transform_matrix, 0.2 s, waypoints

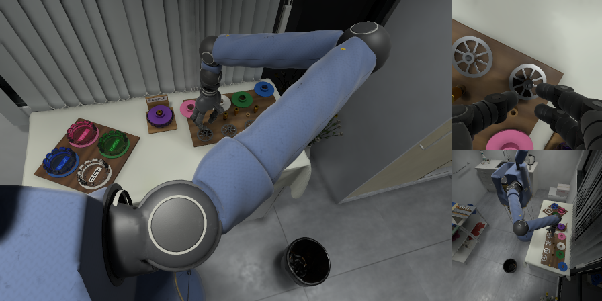R 625 -353 1005, -3 6 -100, -47 88 7, 22, tips 0 -23 176, 15 21 178, -15 22 178. Base. Camera -48 -267 1908, 50 -14 -86, -16 -99 7
matrix: -0.880 -0.474 -0.035 0.625 -0.475 0.878 0.057 -0.353 0.003 0.067 -0.998 1.005; gripper: 0.022; thumb: 0.000 -0.023 0.176; index: 0.015 0.021 0.178; middle: -0.015 0.022 0.178
base: 0.000 0.000 0.000

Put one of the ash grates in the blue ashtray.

matrix: -0.871 -0.489 -0.036 0.624 -0.491 0.869 0.058 -0.353 0.003 0.068 -0.998 0.989; thumb: 0.000 -0.023 0.177; index: 0.015 0.021 0.177
